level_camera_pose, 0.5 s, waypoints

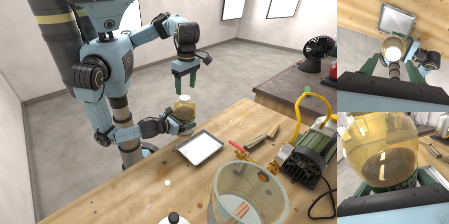R 65 517 624, 78 26 57, 59 0 -80, 96. L 59 344 619, 0 100 0, -74 0 -68, 72. Camera 636, -2 60 80, 100 4 0
R516629406578526557559500420096 L515586405500600500426500432072

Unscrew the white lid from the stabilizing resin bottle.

R516629406578526558559500420086 L514596405
